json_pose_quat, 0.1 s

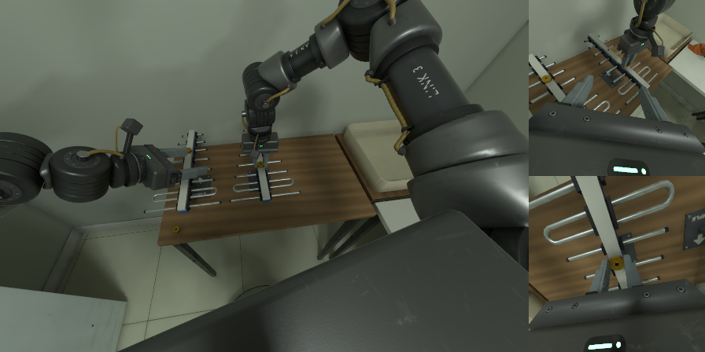R 537 -168 180, 0 0 -100, 29 96 0, 25. L 488 35 321, 37 -76 -53, -90 -44 0, 80. Base. Head -21 53. Camera 120 -26 684, 57 -21 -80, -35 -94 0
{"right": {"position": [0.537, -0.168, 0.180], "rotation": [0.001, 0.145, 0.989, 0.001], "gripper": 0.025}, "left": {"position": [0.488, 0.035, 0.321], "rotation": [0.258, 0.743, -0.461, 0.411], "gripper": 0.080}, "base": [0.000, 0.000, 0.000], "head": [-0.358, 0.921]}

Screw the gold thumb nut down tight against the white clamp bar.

{"right": {"rotation": [0.001, 0.203, 0.979, 0.001], "gripper": 0.019}, "left": {"position": [0.487, 0.035, 0.321], "rotation": [0.257, 0.743, -0.460, 0.412]}}
